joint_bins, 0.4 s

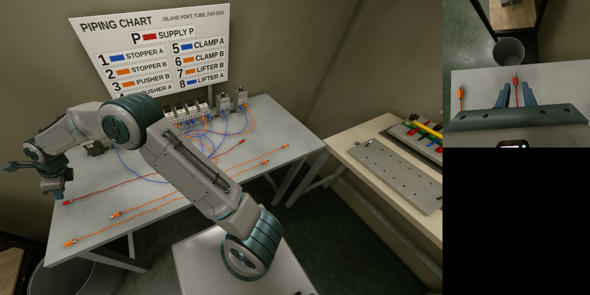R joints -31 47 25 76 -2 42 -44, 483 536 71, -1 41 -91, 100 2 0, 25. Torso joints 480. Base. Head -24 49. Camera -5 119 638, 60 -27 -76, -41 -91 0

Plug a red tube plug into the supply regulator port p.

124 134 127 125 126 124 128 58 128 128 128 128 128 128
